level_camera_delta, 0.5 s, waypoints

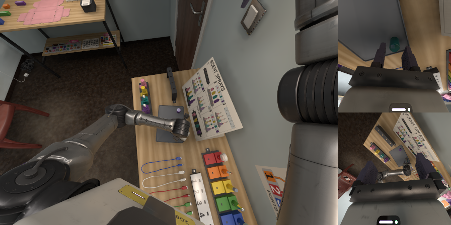R 153 158 402, 0 97 24, 91 10 -40, 94. L 58 692 121, 0 100 0, 82 0 -57, 41. Base. Head 24 69. Camera 749, 0 93 36, 100 0 0

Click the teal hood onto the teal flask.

R500500500 L500530500500500500500 B500500500
